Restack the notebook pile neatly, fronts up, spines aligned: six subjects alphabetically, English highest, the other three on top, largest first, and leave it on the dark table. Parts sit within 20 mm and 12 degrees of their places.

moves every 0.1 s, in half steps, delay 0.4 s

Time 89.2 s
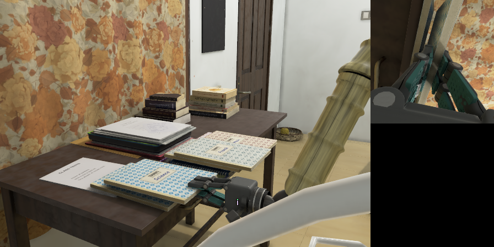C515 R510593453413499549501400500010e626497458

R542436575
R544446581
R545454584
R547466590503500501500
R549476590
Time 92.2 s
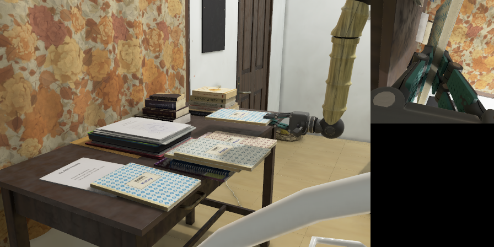C515 R584590587412498547502400500010e640474542

hold
hold
hold
hold
hold
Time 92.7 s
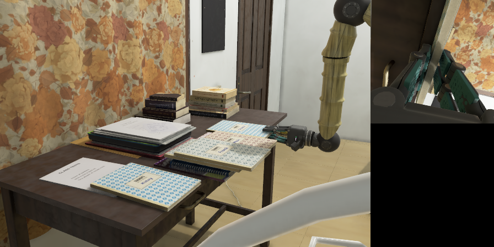C515 R584602592412498547501400499036e637484547

hold
R499498498
R499496496
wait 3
R527500485
R554498471e499498496
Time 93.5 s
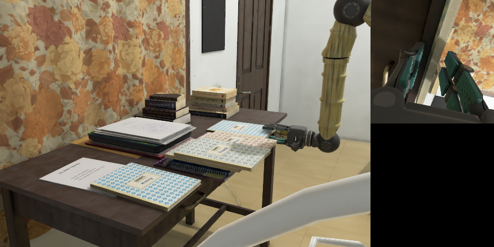C515 R584601592412498547501400499037e637484546

R560496458e498498492
R554496445e496498489
R546498427e492500481
R537496411e487500473
R524496401500502500500e485500465
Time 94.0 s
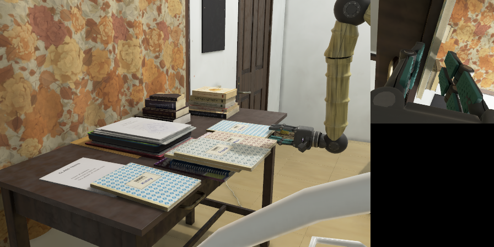C515 R593601586412498547501400499037e637483546

R508496397e484498461
R486496400500502500500e484496457
R467494401e485494450
R455494403500502500500e486492448
R450494407e488492449
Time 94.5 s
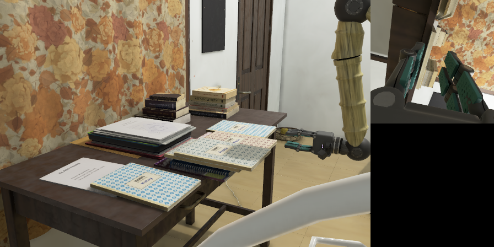C515 R601601562412499548501400499037e634483538

R452496421499502498500e490494455
R455496435
R455496464
R460498492
R476498505
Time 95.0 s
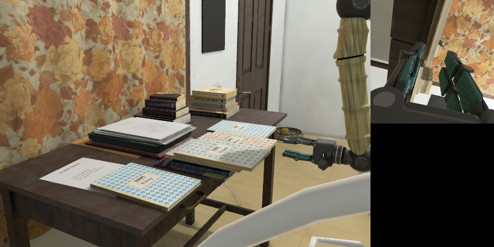C515 R589599537413500550500400500037e630481525

hold
hold
hold
R500500500
hold
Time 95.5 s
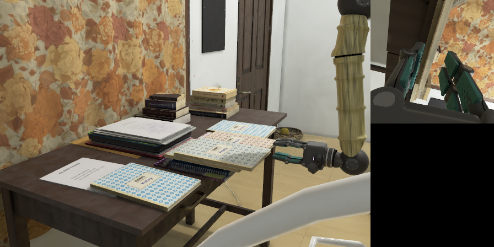C515 R581599533413500550500400500037e630480522

R500500500
hold
R501502502
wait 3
R478498511
R457498522
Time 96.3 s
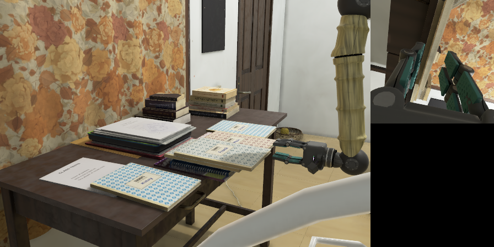C515 R581599533413500550500400500037e630481522

R453500525
R461498523
R478498511
R494498502
hold
R500498500498500501464
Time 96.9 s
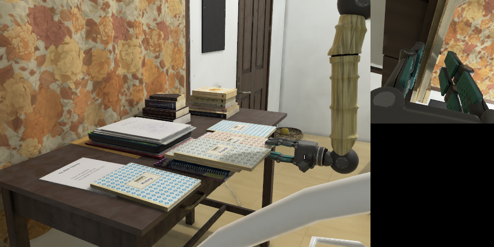C515 R573599538413500550500400500037e630481524

Re500500494
R499500498500500500500
hold
hold
hold
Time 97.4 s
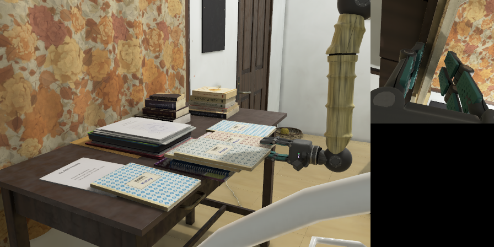C515 R571599539413500550500400501032e630480524

R502494499
R502478499501500502500
R500464500503500503500
R500472500
R500488500504500505500
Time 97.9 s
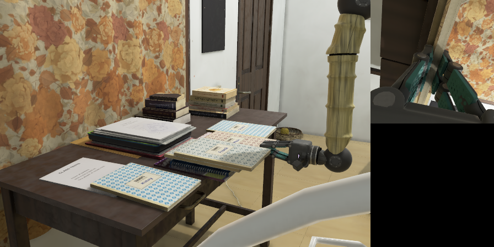C515 R571599539413500550500400500010e630480524

R500498500
hold
hold
hold
R501496497
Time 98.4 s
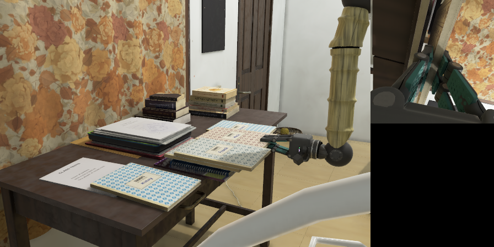C515 R571594539413499550501400499010e632476524

hold
hold
hold
hold
R517496526
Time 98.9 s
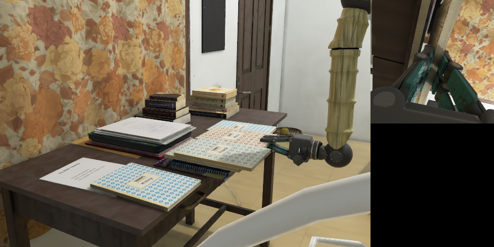C515 R571594539413499550501400499010e632476524

R532494557501500504500
R543494579
R548496588e517492547
R549496591e517496547
R549494591e520494550
R551494591e522496550
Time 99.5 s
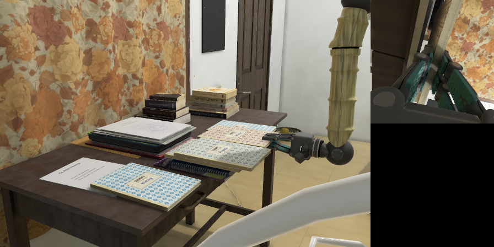C515 R576593547413498549502400499010e635475530

R548496588e519500547
R541498579
R530502568
R508516552
R485526534
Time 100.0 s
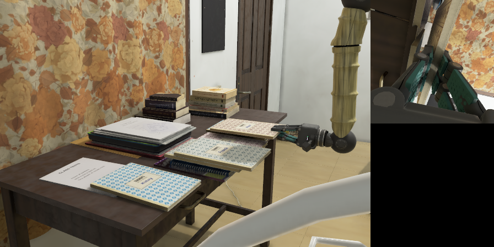C515 R589593572413498549502400499010e641474544

R470522524
R462510520
R462500518e494506495
R467502516e494504495
R480502510e495506497
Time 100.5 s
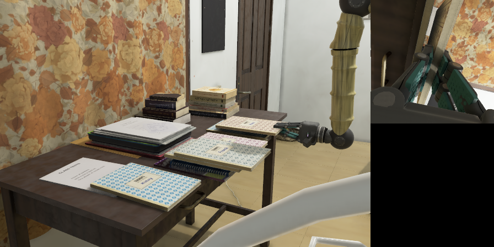C515 R592597587413498550502400499010e641479551

R496502501500498500526
hold
hold
hold
hold
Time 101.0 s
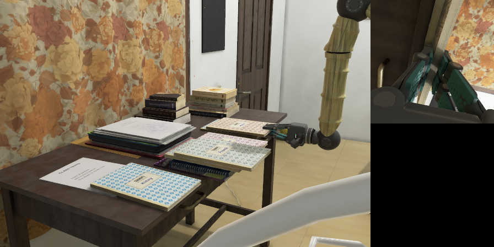C515 R584599592413498550502400500010e641480550

hold
hold
R525500486
R550500472
R551498463
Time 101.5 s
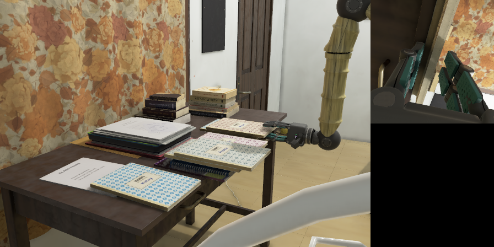C515 R584599591413498549502400500037e640481550

R535498458
R509502443e487504477
R488504426e479504465
R473504414e476504457
R471502406
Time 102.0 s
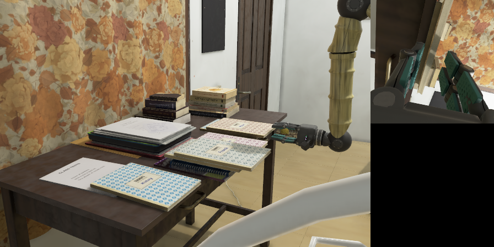C515 R594599584413499549501400500037e641480550

R470504404499500498500
R470504403
R470504405e478506448
R471504406e479506446
R471504419499500498500e484506455
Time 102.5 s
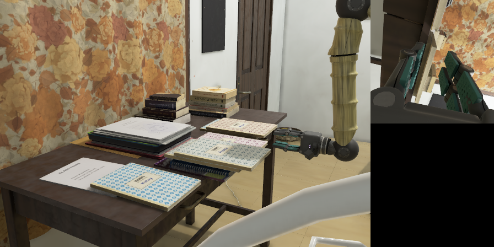C515 R587600561413499549501400500037e635481539

R470504436
R467502466
R467500494
R478498505
hold
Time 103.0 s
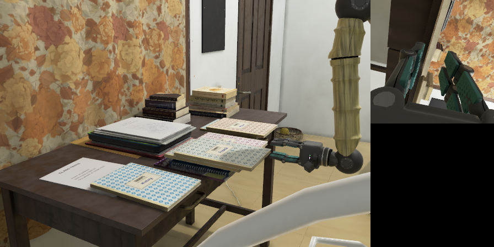C515 R580601539413500550500400500037e631482528

hold
hold
hold
hold
R500502500
R501502502
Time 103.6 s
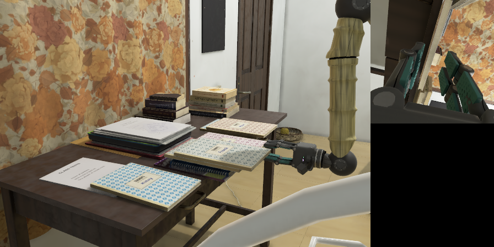C515 R574601537413500549500400500037e630483526

hold
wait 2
R476500512
R455500524
R450498528
R458498521
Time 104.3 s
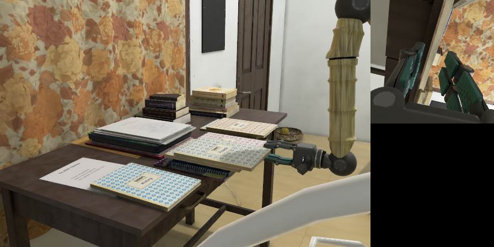C515 R574602537413500549500400500037e630483526

R476498510
R492498502
hold
R502498499500500500464
hold
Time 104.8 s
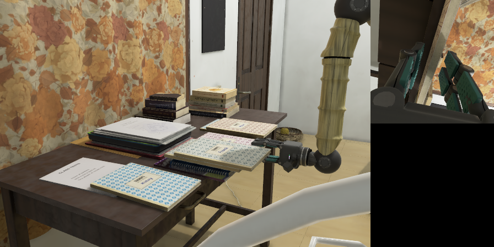C515 R564602543413500549500400500037e630484528

hold
hold
R499496498e500496492
R499480498501500502500e504484492
R499464498501500504500e510476497
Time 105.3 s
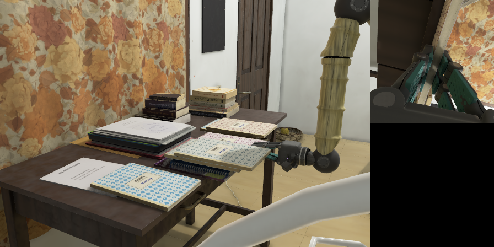C515 R564602543413500549500400500010e630484529

R502470499
hold
hold
R498498501503500503500
R505492503
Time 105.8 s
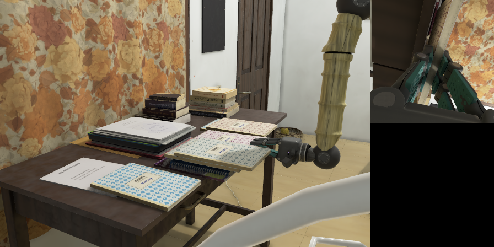C515 R564597543413500549500400500010e632479528

R531480511
R556470526501500504500
R571468547
R573472567e530472541
R565482582e528482544
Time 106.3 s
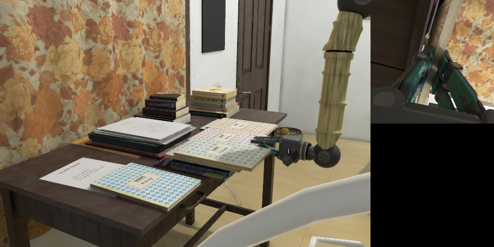C515 R565596544413499549501400499010e632479528

R560490590e526492549
R557496595e522498552
R552498595503500503500
R548500586
R538504574
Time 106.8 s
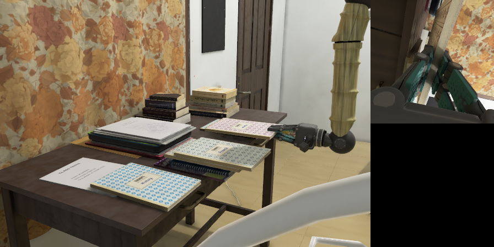C515 R585590563413499549501400500010e641471540

R513516557
R487528538
R467524527e488526508
R461512523e489516499
R462500520e493508498
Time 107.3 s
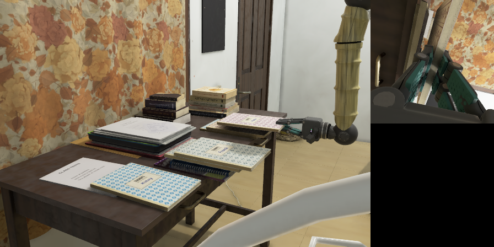C515 R595592585412498548502400499010e646473552

R465500517
R478504511
R496506501500500500526
hold
hold
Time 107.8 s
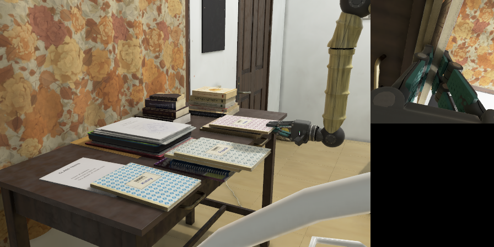C515 R586595591413498549502400499010e644477553

R500502500
hold
hold
hold
R529500485
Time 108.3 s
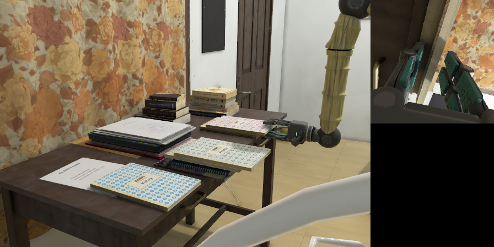C515 R584596592413498549502400499037e643478553

R553498469
R551494461
R531492457499500498540e498488486
R497486444497500497540e497474470
R469480428496500493540e497466457
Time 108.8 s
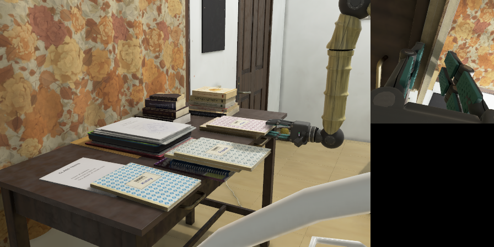C515 R590596589413498549502400499037e644478554

R454478414495500491527e496460447
R450480407495500491500e495462445
R448486405495500489500e497466444
R448492405495500489500e495472443
R449494405495498489500e493478444
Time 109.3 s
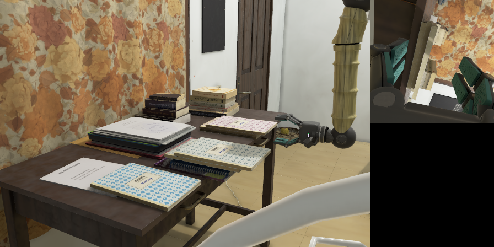C515 R588593572413504549497400502092e643471545

R448496405495498489500e493480444
R448498405493500490500e491484444
R449500405493500490500
R449498405495498489500
R449500405495498489500
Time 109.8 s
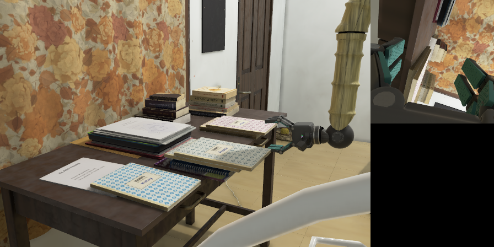C515 R574591546414514548487401507092e641464529

R447500403495498489500
R448500405495498489500e493498444
R449500405493500490500e495496443
R449500405493500490500e494500445
R450500407495498489500
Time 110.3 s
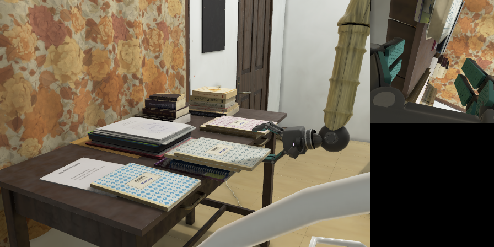C515 R559591520415525547478403512092e638462514

R448500405495498489500
R448500405495498489500
R446500408495498489500
R443506411493500490500
R439510412493500490500
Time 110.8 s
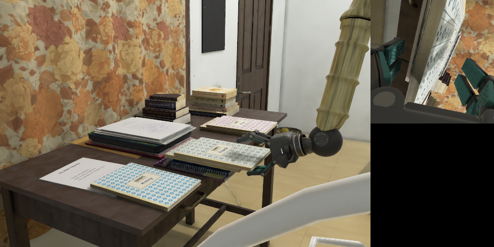C515 R545591494418536545468407517092e636463499

R435516418495498491500
R431522425495498491500
R425532435495498491500
R421538447495498491500
R422542457496498493500
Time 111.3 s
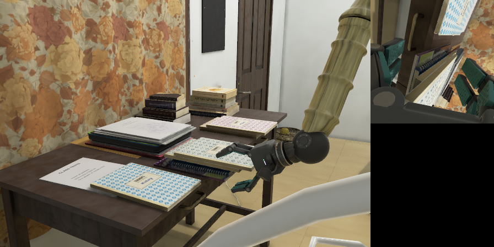C515 R528593469422546543459411522092e631471486

R427542468496498495500
R444538488
R461532504498498501500
R481518508
hold
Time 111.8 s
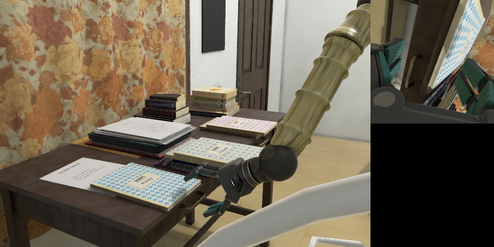C515 R507604455426554541452416525092e623490479

hold
hold
R501502502
R501508502
R500516500
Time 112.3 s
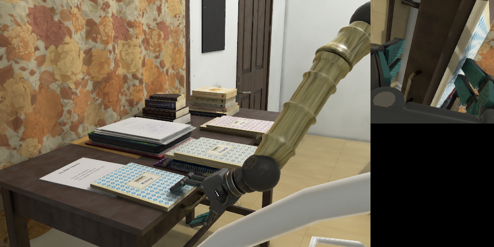C515 R502608456426555539452416526092e621497479

R500514500
R504512499
R515510493
R529508485
R536508480
